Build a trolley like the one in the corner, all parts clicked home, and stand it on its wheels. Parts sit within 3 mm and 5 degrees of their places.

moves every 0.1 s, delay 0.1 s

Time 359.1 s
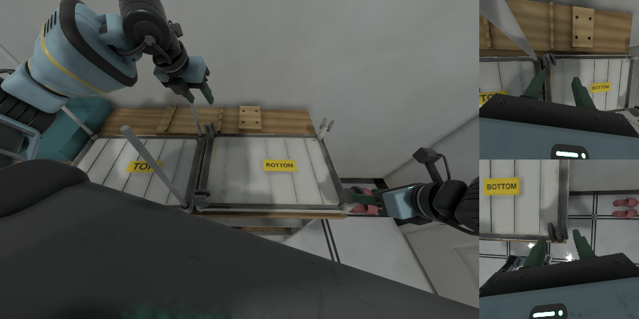C555 R582600293489588546597500523052e639555211 L471572354518590539597490480052e392548309 E517554

L503539504513476505500
L502540505512476504500e524519508
L502540506511476503500e526514509
L499534508507482503500e520506507
L496525510503489502500e511504504
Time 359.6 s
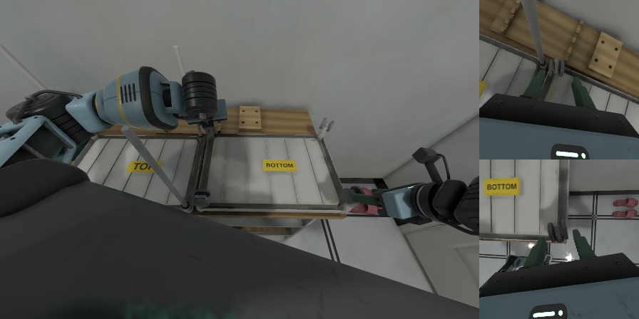C555 R582600293489588546597500523052e639555211 L473594356487579559597499524052e404557314 E517554

L497512507
hold
L500500500500500500500
hold
hold
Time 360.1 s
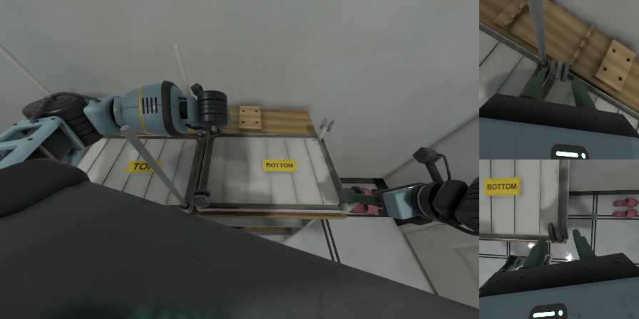C555 R582600293489588546597500523052e639555211 L472600359479577560594500533052e407558315 E517554

hold
R498512505499500500500 L497509507499500499500
R496523510 L495519514
R496527513 L493523517
R497523512 L494520516
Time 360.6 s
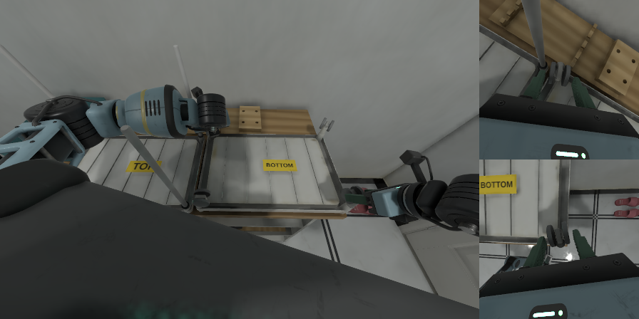C555 R581607296489588545597501523052e639558213 L470606363480578559594499533052e406560314 E517554

R498514506 L497512509
R499506502500500500460 L499504503500500500460
R500500501500500500460 L500500500500500500460
R500500500500500500460 L500501500500500500460
R500499500500500500490 L500501500500500500461
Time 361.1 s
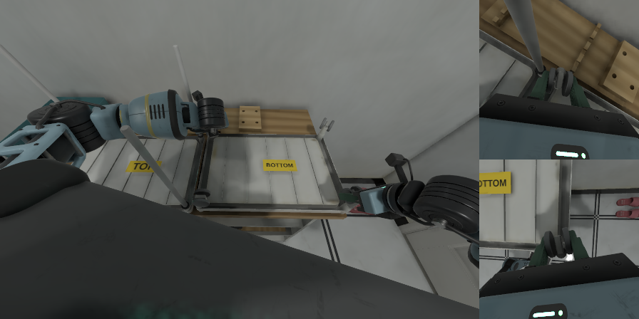C555 R580612299488588545597501523038e637562216 L469610366480578559594499534038e406562314 E517554

R500499500500500500490
R500499500500500500490
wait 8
R500495500e499497499 L500496501e500501498
R501486501501500499500e497498496 L500487501501500499500e501501494
R501476501502500499500e494496493 L501475502e502497490
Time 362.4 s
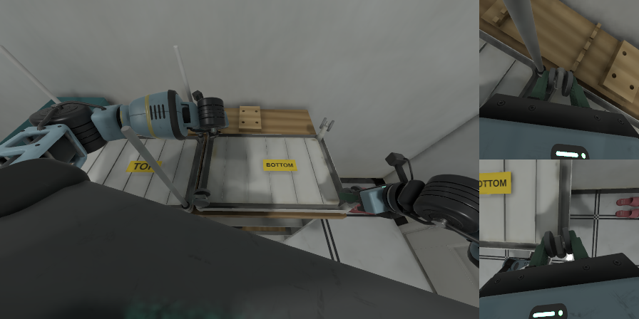C555 R580611299489589545597501523038e637563216 L469610367480578559594499534038e406563314 E517554

R500471500502500500500e492493492 L500468500502500500500e504492488
R500469500e491490493 L500466500e504487488
R500475499e491489493 L500475500e505486488
R500481499e490490493 L500482500e505486487
R499487498e489492493 L499488499e506488485
